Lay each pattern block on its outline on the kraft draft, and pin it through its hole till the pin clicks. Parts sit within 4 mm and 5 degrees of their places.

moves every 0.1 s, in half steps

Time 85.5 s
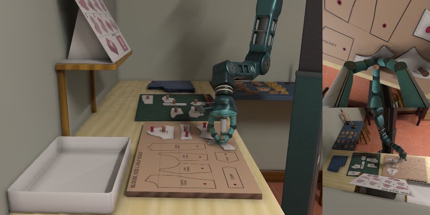C515 R552605527500600501512499599010t500486652i511507652m488507652e598547593

Rt500498499i502501499m498501499
Rt500498499i502501499
Rt500495500i505503500m495503500
Rt500495501
Ri504502501
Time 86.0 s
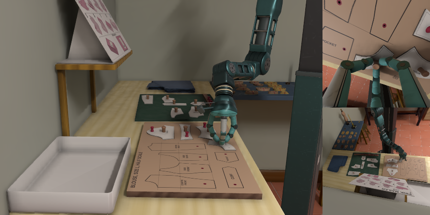C515 R552606527500600501512499599020t500481651i516509652m484509652e598547593

Rt500498501m498501501
R500496500i502501501
R500480500m499501500
R500462504
R497444522500502498500t500499500
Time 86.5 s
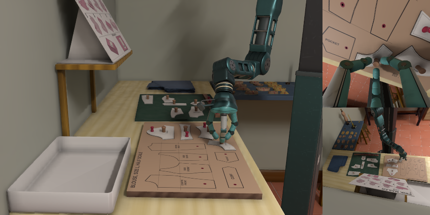C515 R552603527500600501512499599025t500479652i518510653m482510652e598548593

R494436548500506498500
R491450586500512498500
R487474620500518496500
R489492640500522496500
R490498644500522496500
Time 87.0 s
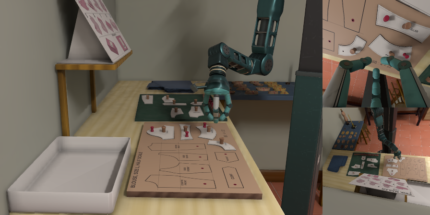C515 R550592546502600499522500598026t500478652i518511653m482511652e605550604

R495500642500522496500
R497502642502524496500
R501502642504526498500
R503502642504526498500
R505502642504526498500
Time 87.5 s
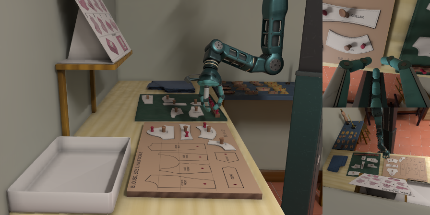C515 R549591582505600498542500591026t500478652i518511653m482511652e618550610

R506502644504526498500
R508502644506526500500
R511502643506528500500
R511502643504528500500
R513502643504526500500
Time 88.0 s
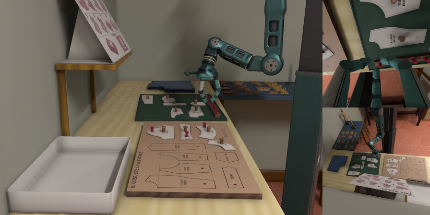C515 R552591622504600499564498577026t500478652i518511653m482511652e617550606

R514502645504526500500
R519502643504526500500
R523502643504526502500
R527502641504526502500
R529508637502526502500
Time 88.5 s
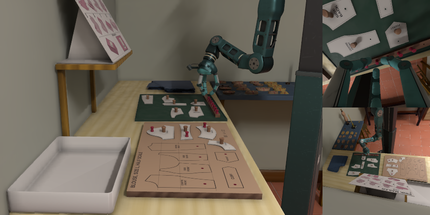C515 R557592658502600499580499560026t500478652i518511653m482511652e607550616

R529516631502524502500
R526526611502520502500
R521532585502514502500
R514534553502510502500
R507528528
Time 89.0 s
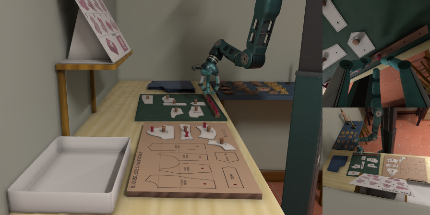C515 R563598683500600499588501547026t500478652i518511653m482511652e603547630

R504518510
hold
hold
hold
R498512500t500502500i497498499m502499500
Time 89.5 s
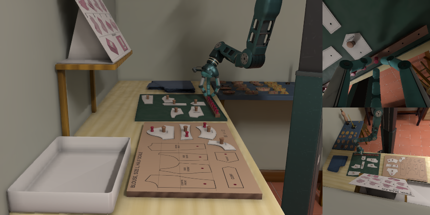C515 R563600684500600500589500546026t500478652i518511653m482511652e603547631

R498524500t500504500i495497499m504498500
R500524500i495497500
R500518500t500504500i496498500m504498500
Rt500504500i496498500m504498500
Rt500504500i496498500m504498500
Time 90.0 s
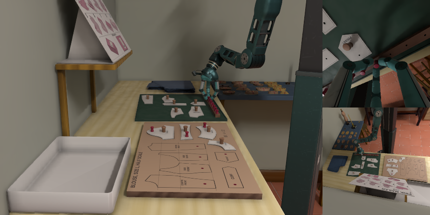C515 R563605684500600500589500546014t500484652i512507652m487508652e603547631

Rt500504500i496498500m504498500
Rt500504500i497498500m504498500
R500498500t500501500i499499500m501499500
R500494500t500503498i494497497m505497497
R500478500t500507496i489494494m510494494
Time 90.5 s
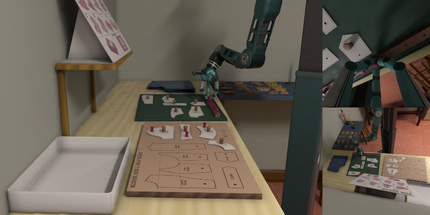C515 R563604684500600500589500546008t500487652i510506653m489506652e603547631

R500462496t500509495i487493492m512493492
R495444480500496498500m511494493
R490438456500492498500i489494493m510494494
R479452417500484498500
R472474385498476496500
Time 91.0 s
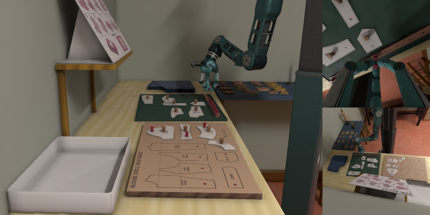C515 R560592672501600500585499553006t500488651i509505652m490506651e604548626

R471490369498472496500
R473496367498474496500
R477500365498474498500
R481502365498472498500
R483502365496472498500
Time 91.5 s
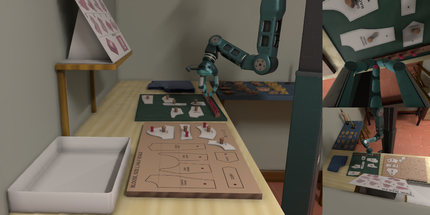C515 R555591641504600501571496571006t500488651i509505652m490506651e611550610

R485502365496472498500
R487500363496472500500
R489500363496472500500
R491502364496472500500
R493502362494470500500
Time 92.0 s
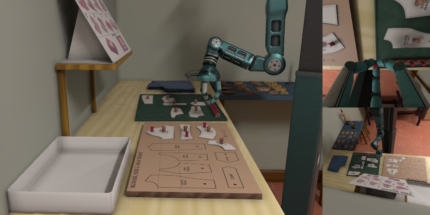C515 R552591603506600501549496587006t500488651i509505652m490506651e620550607

R495502364494470502500
R495500364494472502500
R497502362496472502500
R499502362496474502500
R501502362496474502500
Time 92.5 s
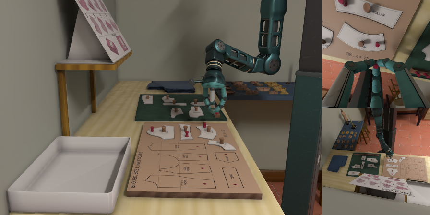C515 R552591572505600500528498596006t500488651i509505652m490506651e614550610

R503500362496474502500
R507500360496476504500
R511502362498476504500
R513504364498478504500
R513506370498480504500
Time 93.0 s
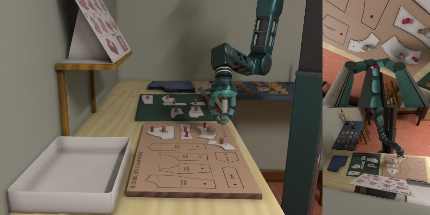C515 R555591534502600500505500600006t500488651i509505652m490506651e601549599

R512512388498484504500
R509516412500486504500
R506518440500490502500
R503518464
R501512484498498500500
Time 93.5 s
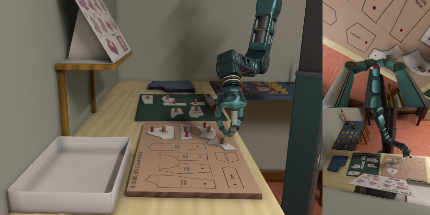C515 R557596517500600501496499600006t500488651i509505652m490506651e595545587

hold
hold
hold
R500516502
R502532504
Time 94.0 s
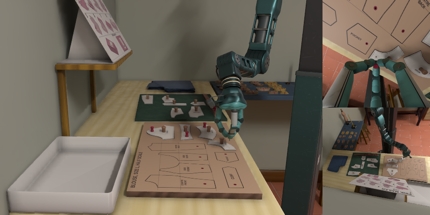C515 R557598517500600500495500600006t500488651i509505652m490506651e595545587

R502536504
R500528502
R500520500
R500514500
R500512500
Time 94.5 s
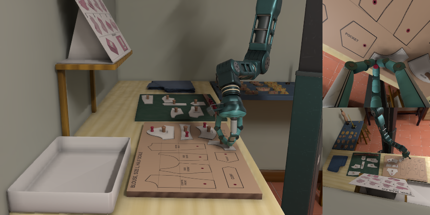C515 R557603517500600500496500600006t500488651i509505652m490506651e596546587

R500510500i490493494m509493495
R500510502i491493494m509493495
R500508502i491493494m509493495
Ri491493494m509493495
Ri491493494m509493495
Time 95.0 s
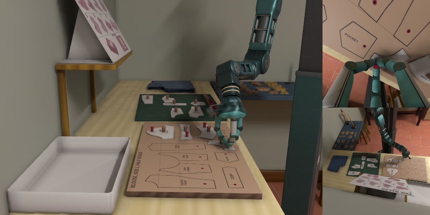C515 R557604517500600500495500600005t500488651i509505651m490506651e595546587

Rt500509495i488492492m512492492
R502514504t500516491i479487485m520487486
R504522506t500520488i475485480m524485481
R504526506i475485480m524485481
R506530508i476485481m524485482
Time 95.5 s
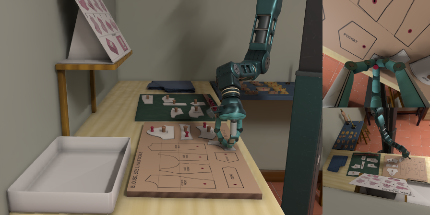C515 R557606517499600499496501600004t500489651i508505650m491505650e596546587

R506534510m523485483
R506534510i475486481m524486482
R508536510
R506534510
R504526508
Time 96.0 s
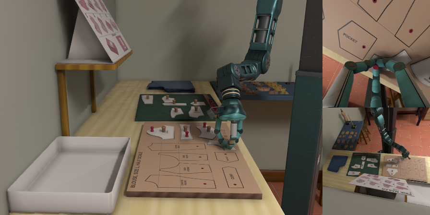C515 R557606517499600498496502600004t500489650i508505650m491505650e596546588

R504516506
R502506502
R500498500
R500496500
hold
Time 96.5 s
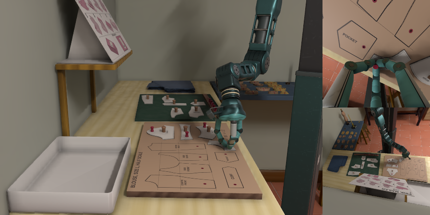C515 R557606517500600500495500600004t500489651i508505651m491505650e596546587

hold
Rt500510495i487492492m513492492
R500500500t500501500i499500500m501500500
Rt500499500i501500500m499500500
Rt500499500i501501500m499501500
Rt500498499i501501499m499501499
Rt500498499i502501499m498501499
Rt500490500i510506500m491505500
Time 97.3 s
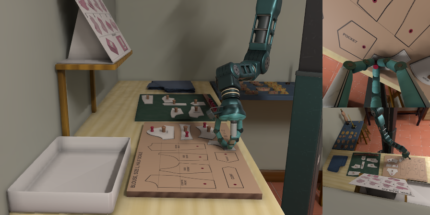C515 R557606517500600500495500600010t500486651i510506651m488507651e595546587

R500498500t500489501i512507501m489506501
R500480500m491505502
R500460504t500496501i505503501
R495442520500504500500
R488434546500510500500
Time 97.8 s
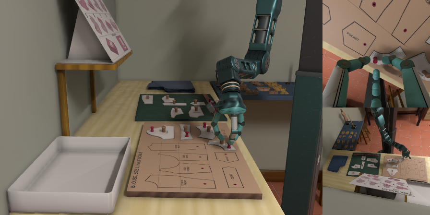C515 R556599518500600500496500600034t500475652i522513652m478512652e596546588

R479448585498518498500
R471472617498524496500
R469490637500528494500
R470498643502530496500
R474502643502532496500
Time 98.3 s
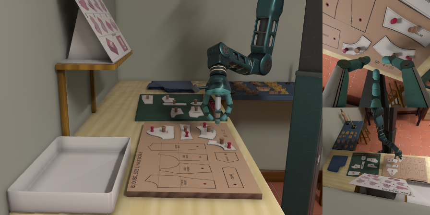C515 R550591543503600498515501599034t500474652i522513652m478513652e603549603

R479502641502534498500
R481502641504534498500
R482502643504534498500
R484502646504534498500
R486502646504536500500
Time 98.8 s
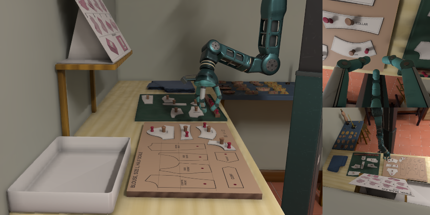C515 R545591583504600498546500589034t500474652i522513652m478513652e614550609

R488502644506536500500
R490502644506536500500
R490502644504536500500
R492502646504536502500
R494502646504536502500
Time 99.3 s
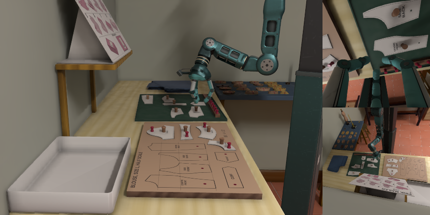C515 R543591619503600499571499570034t500474652i522513652m478513652e613550609

R496502646504536502500
R500502646504534500500
R504502646504534500500
R507508642502534502500
R509516634502532502500
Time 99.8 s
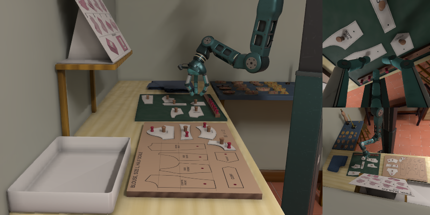C515 R543592656501600499589499545034t500474652i522513652m478513652e603549618

R510526614502526502500
R509534588504520502500
R504536556502514502500
R503530530502508500500
R500518512
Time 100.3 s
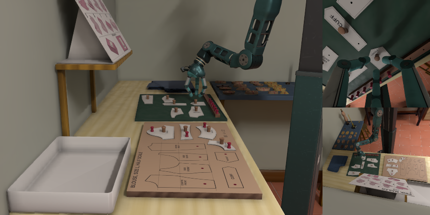C515 R545600675500600499595500530034t500474652i522513652m478513652e599547627

hold
hold
hold
R500514498t500502500i498499500m502499500
R500526498t500505500i497498500m504498500
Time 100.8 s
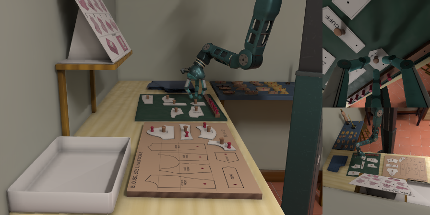C515 R545602676500600500595500530033t500475652i521512652m479512652e600547627

R500532498
R500526500t500505500i496498500m504498500
R500520500t500505500i496498500m504498500
R500512500m504498500
Rt500505500i496498500m504498500
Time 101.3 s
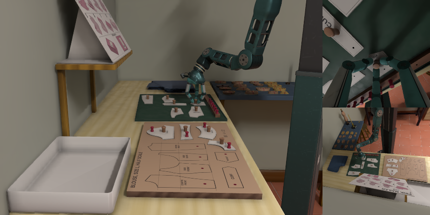C515 R545608676500600500595500530019t500483652i516509652m485509652e600547627

Rt500504500i496498500m504498500
Rt500505500i496498500m504498500
Rt500504500i496498500m504497500
Ri496498500m504498500
R500496500t500502499i497498498m503498498
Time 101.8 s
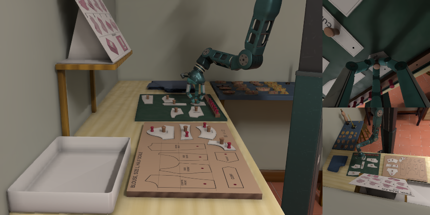C515 R545608676500600500595500530011t500487653i513508653m488507653e600547627

R500482500t500505497i492496495m508496495
R500462498t500509495i488493493m512493492
R499442482500496500500t500509495
R494432460500490500500
R487444421500480498500
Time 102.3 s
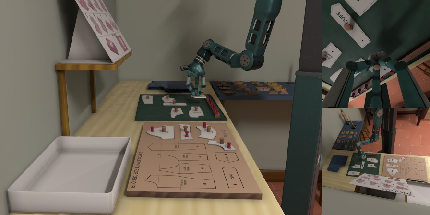C515 R544595670500600501594500534008t500489652i512507652m489506652e600548625

R482466389498470496500
R481486369498466496500
R483496365498464498500
R487500363496464498500
R489500363496464498500
